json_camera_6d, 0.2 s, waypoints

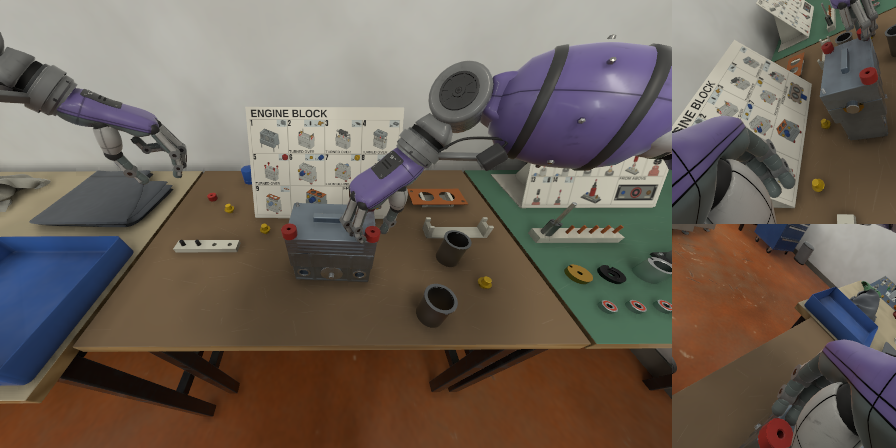R 64 11 395, 0 70 72, -95 23 -22, 30, tips 15 24 125, 23 69 125, 7 69 125, -10 40 65. L -322 -93 408, 0 71 70, -86 36 -36, 38, tips 15 -21 124, 23 -73 126, 7 -74 125, -10 -40 66. Base. Head 0 45. Camera 1265, 0 -71 -71
{"right": {"position": [0.064, 0.011, 0.395], "rotation": [0.318, 0.680, -0.661, -0.948, 0.226, -0.223], "gripper": 0.030, "thumb": [0.015, 0.024, 0.125], "index": [0.023, 0.069, 0.125], "middle": [0.007, 0.069, 0.125], "ring": [-0.010, 0.040, 0.065]}, "left": {"position": [-0.322, -0.093, 0.408], "rotation": [0.503, 0.607, -0.615, -0.864, 0.355, -0.356], "gripper": 0.038, "thumb": [0.015, -0.021, 0.124], "index": [0.023, -0.073, 0.126], "middle": [0.007, -0.074, 0.125], "ring": [-0.010, -0.040, 0.066]}, "base": [0.000, 0.000, 0.000], "head": [0.000, 0.785]}

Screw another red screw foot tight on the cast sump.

{"right": {"position": [0.064, 0.012, 0.394], "rotation": [0.701, 0.514, -0.495, -0.713, 0.497, -0.495], "gripper": 0.030, "thumb": [0.015, 0.024, 0.125], "index": [0.023, 0.069, 0.125], "middle": [0.007, 0.069, 0.125], "ring": [-0.010, 0.040, 0.065]}, "left": {"position": [-0.322, -0.093, 0.408], "rotation": [0.503, 0.607, -0.616, -0.864, 0.356, -0.356], "gripper": 0.038, "thumb": [0.015, -0.021, 0.124], "index": [0.023, -0.073, 0.126], "middle": [0.007, -0.074, 0.125], "ring": [-0.010, -0.040, 0.065]}, "base": [0.000, 0.000, 0.000], "head": [0.000, 0.783]}
